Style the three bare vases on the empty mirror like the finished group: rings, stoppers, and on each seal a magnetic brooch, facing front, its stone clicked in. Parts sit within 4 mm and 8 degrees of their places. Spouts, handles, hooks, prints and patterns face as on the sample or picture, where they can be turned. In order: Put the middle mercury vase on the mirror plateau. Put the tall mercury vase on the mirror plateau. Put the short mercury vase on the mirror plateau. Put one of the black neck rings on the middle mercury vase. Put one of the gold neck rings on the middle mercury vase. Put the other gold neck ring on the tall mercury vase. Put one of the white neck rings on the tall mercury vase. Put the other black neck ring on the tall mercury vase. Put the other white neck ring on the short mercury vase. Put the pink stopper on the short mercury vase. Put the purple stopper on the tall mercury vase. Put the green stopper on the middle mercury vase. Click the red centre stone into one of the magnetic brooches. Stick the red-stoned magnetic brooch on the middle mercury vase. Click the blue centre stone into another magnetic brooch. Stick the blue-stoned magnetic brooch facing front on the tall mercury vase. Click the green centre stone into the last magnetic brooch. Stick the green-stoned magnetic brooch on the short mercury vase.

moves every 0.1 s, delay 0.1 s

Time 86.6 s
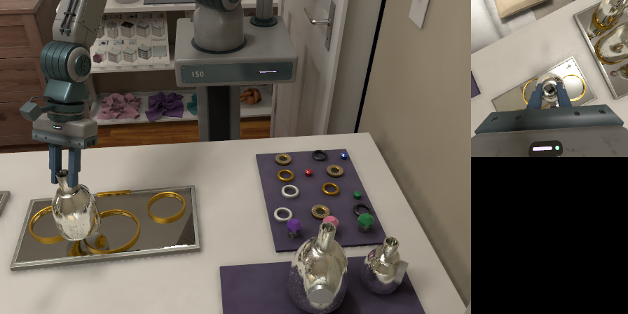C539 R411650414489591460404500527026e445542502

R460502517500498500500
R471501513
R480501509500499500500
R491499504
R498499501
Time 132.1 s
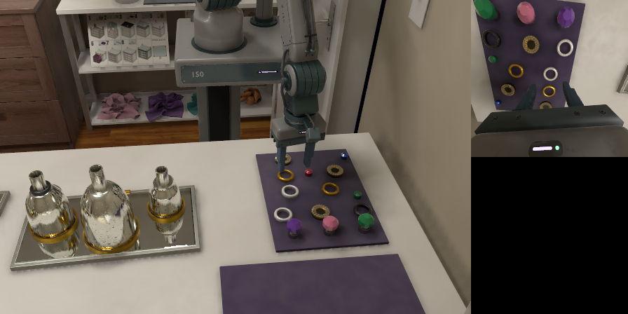C539 R540672448500600501404500474053e521541496

R546520504500502500500
R539518503
R528514501500501500500
R518509500
R509504500
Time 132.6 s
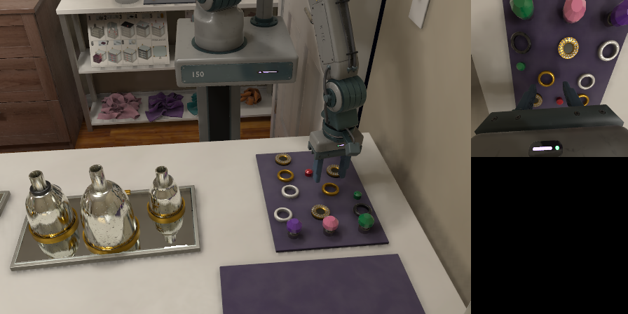C539 R558681450499600501403499476053e534550496

hold
hold
hold
hold
hold
R499505500
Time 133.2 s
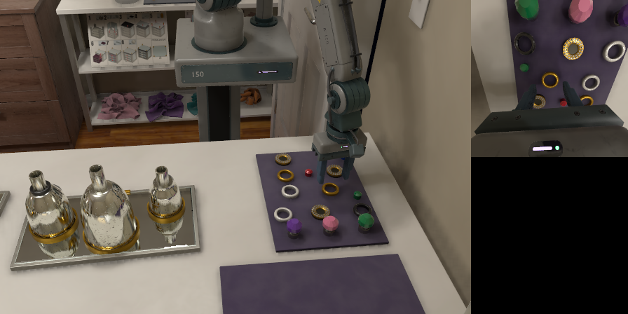C539 R559681450500600501403500476053e534551496

R499511499
R499517498
R499518498
R499514499
R500510500
